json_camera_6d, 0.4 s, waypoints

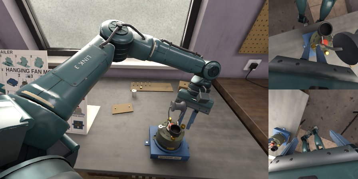R 396 169 177, 0 79 62, 57 51 -65, 110. L 189 129 452, -22 93 29, -83 -34 44, 21. Base. Camera 526, 0 -79 -61
{"right": {"position": [0.396, 0.169, 0.177], "rotation": [0.825, -0.351, 0.444, 0.566, 0.506, -0.651], "gripper": 0.110}, "left": {"position": [0.189, 0.129, 0.452], "rotation": [-0.506, 0.148, -0.850, -0.833, -0.338, 0.438], "gripper": 0.021}, "base": [0.000, 0.000, 0.000]}

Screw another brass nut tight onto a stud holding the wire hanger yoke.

{"right": {"position": [0.395, 0.169, 0.177], "rotation": [0.825, -0.350, 0.444, 0.566, 0.506, -0.651], "gripper": 0.110}, "left": {"position": [0.191, 0.130, 0.451], "rotation": [-0.768, -0.014, -0.640, -0.544, -0.512, 0.664], "gripper": 0.000}, "base": [0.000, 0.000, 0.000]}
